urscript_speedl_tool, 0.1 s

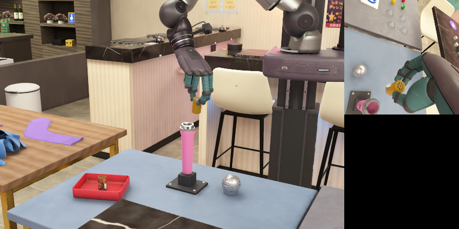R 67 270 1085, -6 99 8, 57 10 -81, 16, tips 15 31 123, 24 62 125, 7 62 125, -10 43 56, -22 41 51. Base. Camera 548, 0 28 96, 100 0 0

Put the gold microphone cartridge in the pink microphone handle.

speedl(in_tool([0.038, -0.110, 0.114, -0.10, 0.04, -1.33]), a=5)
rq_move(251)
set_thumb([0.000, 0.000, 0.000])
set_index([0.000, 0.000, 0.000])
set_middle([0.000, 0.000, 0.000])
set_ring([0.000, 0.000, 0.000])
set_little([0.000, 0.000, 0.000])
set_base([0.000, 0.000, 0.00])
